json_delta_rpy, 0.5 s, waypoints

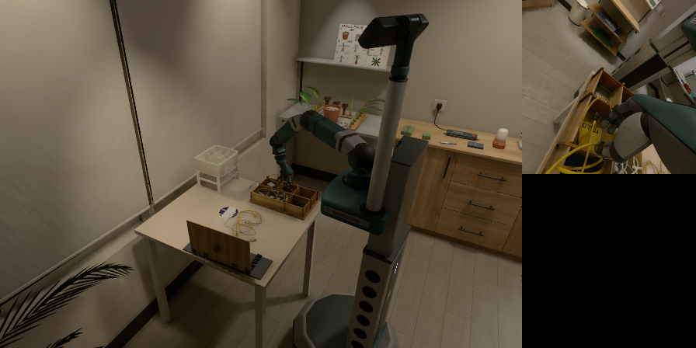R 554 -229 97, 19 6 -98, -96 24 -17, 23, tips 15 28 124, 24 66 125, 6 66 125. Base. Camera -329 1239 1151, 50 -70 -51, -82 -58 0

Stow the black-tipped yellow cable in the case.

{"arm": {"position": {"x": 37.5, "y": 25.4, "z": 27.2}, "rotation": {"roll": -1.5, "pitch": -11.7, "yaw": 14.5}, "thumb": {"thumb_x": -0.1, "thumb_y": -0.4, "thumb_z": 0.0}, "index": {"index_x": 0.1, "index_y": 0.1, "index_z": -0.6}, "middle": {"middle_x": -0.1, "middle_y": -0.4, "middle_z": 0.1}}, "base": {"forward": 0.1, "left": 0.0, "turn_left": 0.0}}
